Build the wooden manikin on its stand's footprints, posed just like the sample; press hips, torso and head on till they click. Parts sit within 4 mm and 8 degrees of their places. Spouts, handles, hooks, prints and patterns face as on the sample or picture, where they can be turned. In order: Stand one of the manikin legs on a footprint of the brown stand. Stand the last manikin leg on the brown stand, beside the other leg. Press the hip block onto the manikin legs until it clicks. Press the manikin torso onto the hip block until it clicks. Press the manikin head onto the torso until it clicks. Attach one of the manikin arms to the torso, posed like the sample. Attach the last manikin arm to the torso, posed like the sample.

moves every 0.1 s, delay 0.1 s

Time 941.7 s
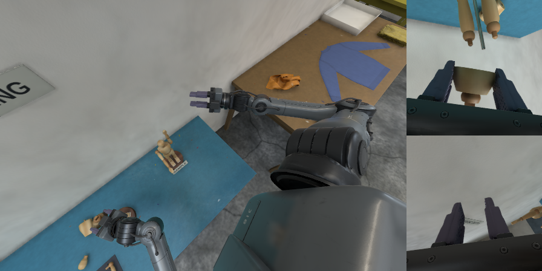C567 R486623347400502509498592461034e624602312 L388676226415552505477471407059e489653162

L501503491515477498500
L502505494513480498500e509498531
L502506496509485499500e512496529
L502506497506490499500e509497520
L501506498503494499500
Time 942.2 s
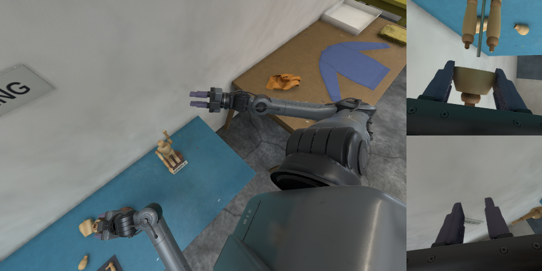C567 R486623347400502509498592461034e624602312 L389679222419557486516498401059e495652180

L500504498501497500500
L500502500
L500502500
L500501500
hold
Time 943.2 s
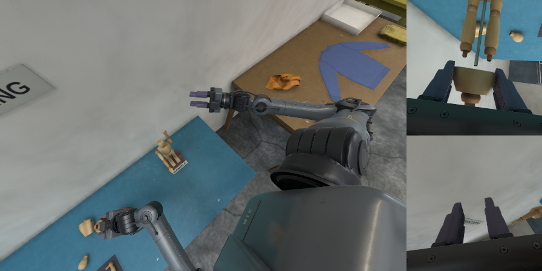C567 R486623347400502509498592461034e624602312 L389681221420557485519500402059e496652180

L499504500
L500503500
L501503500
L500503500
L500502500
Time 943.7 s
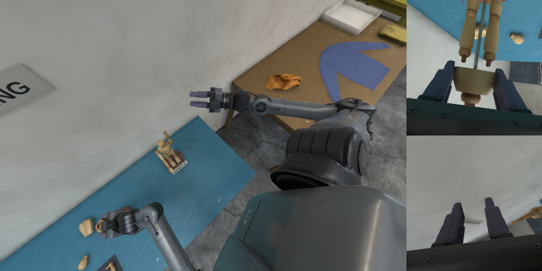C567 R486623347400502509498592461034e624602312 L389684221420558485518500402059e496652179

hold
hold
L500504500
L500508500
L500509500
L500508500
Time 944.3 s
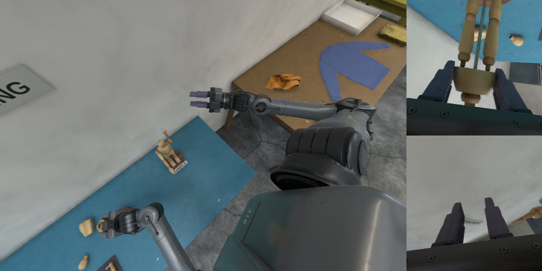C567 R486623347400502509498592461034e624602312 L389686221420557485518500402059e496652179

L502508499500500499500
L504508499500500498500
L506511498499500497500
L507514497499500496500
L508515497
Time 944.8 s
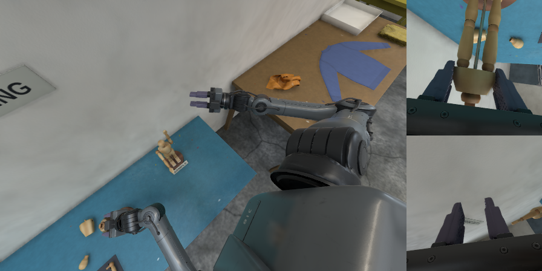C567 R485623347400502509498592461034e624602312 L389688221419557485518500402059e497652179

hold
hold
L509516497499500494500
L509518496
L510518496
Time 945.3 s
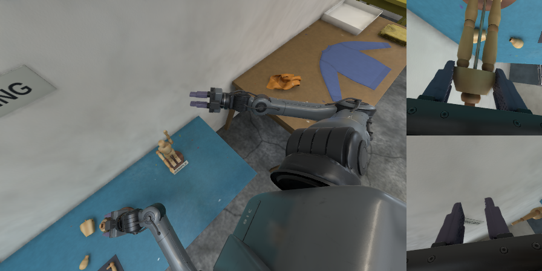C567 R485623347400502509498592461034e624602312 L389688221420558485518500402059e497652179

hold
hold
L511520496499500493500
L512522495
hold
hold
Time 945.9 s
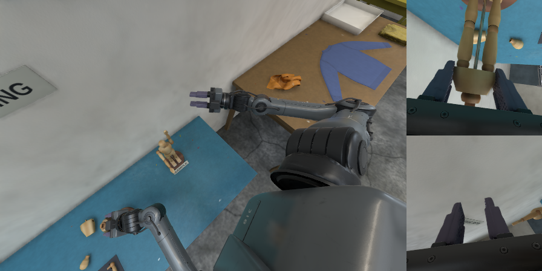C567 R485623347400502509498592461034e624602312 L389688221420558485518500402059e498652178

L510518496499500495500
L507514497499500496500
L505510498499500497500
L503506499500500498500
L501502500500500500500
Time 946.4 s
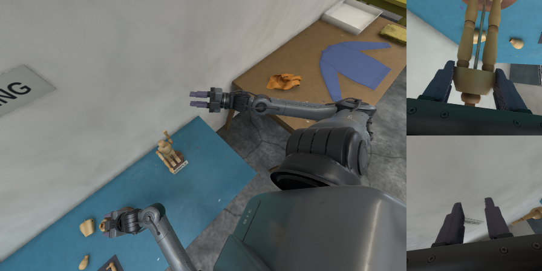C567 R485623347400502509498592461034e624602312 L389688221420558485518500402059e497652179

L499499500500500501500
L499498500
hold
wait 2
L500500501500500500514
hold
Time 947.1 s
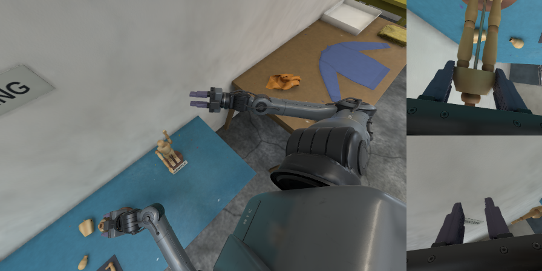C567 R486623347400502509498592461034e624602312 L389687221419557485518500402059e496652179

hold
hold
hold
hold
L501501499
L503499500
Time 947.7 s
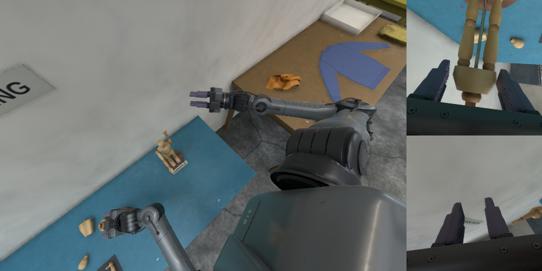C567 R486623347400502509498592461034e624602312 L389687221419557485518500402073e496652179

L506496501
L510492502500501499500
L513488503500502499500
L511484503498506497500
L505482503497511494507
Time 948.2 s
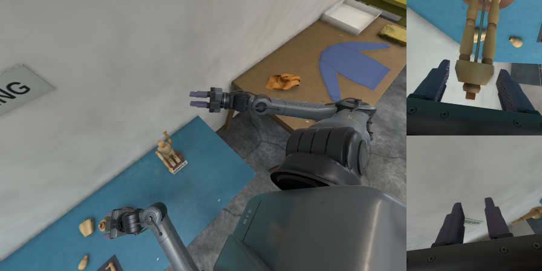C567 R486623347400502509498592461034e624602312 L393684222420558487516500401073e499652179

L493481501496516491500e488502488
L483481500495520489500e476502488
L472482499495522488500
L464484498495524487500
L458487496495524487500
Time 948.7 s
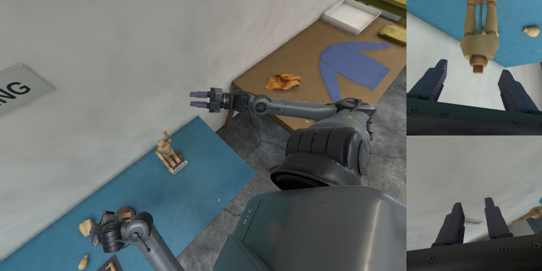C567 R486623347400502509498592461034e623602312 L387674223430571506483492402080e491652173

L455489493495523487500
L455493491495523487500
L455497492495523487500
L456501492495523487500
L457504490495522488500
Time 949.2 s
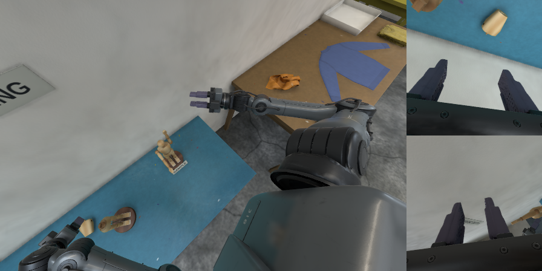C567 R486623347400502509498592461034e623602312 L363669219457587524440492421080e469647186

L462506489496519490500
L469507491497515492500
L479508494498509495500
L487506496499505497500
L495504497
